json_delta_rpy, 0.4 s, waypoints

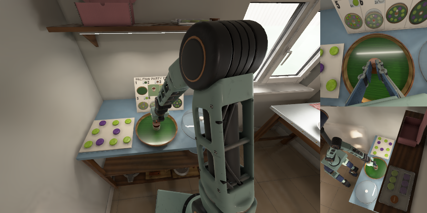R 502 226 98, 39 19 -90, 42 -91 -1, 15. Camera 3 144 673, 74 8 -66, 11 -99 0

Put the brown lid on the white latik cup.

{"arm": {"position": {"x": 1.6, "y": 0.4, "z": -23.3}, "grip": 0.08}}
